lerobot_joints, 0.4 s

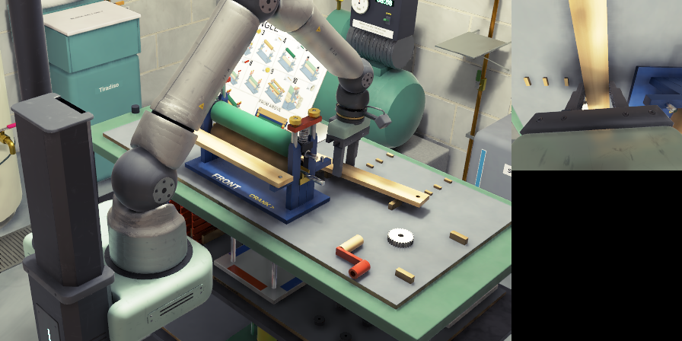R joints -2 37 -7 96 5 50 76, 573 -33 52, -6 -1 -100, -99 -12 6, 44. Torso joints 526. Base. Camera -645 -963 904, 62 61 -50, 71 -70 2
{"j1.pos": -1.6, "j2.pos": 37.5, "j3.pos": -6.7, "j4.pos": 96.2, "j5.pos": 4.6, "j6.pos": 50.2, "j7.pos": 75.9, "grip.pos": 40, "t1.pos": 525.6, "forward.pos": 0.0, "left.pos": 0.0, "turn_left.pos": 0.0}

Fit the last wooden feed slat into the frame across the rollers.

{"j1.pos": -9.5, "j2.pos": 33.9, "j3.pos": -7.5, "j4.pos": 92.2, "j5.pos": 4.5, "j6.pos": 57.3, "j7.pos": 86.0, "grip.pos": 31, "t1.pos": 525.6, "forward.pos": 0.0, "left.pos": -0.1, "turn_left.pos": 0.0}
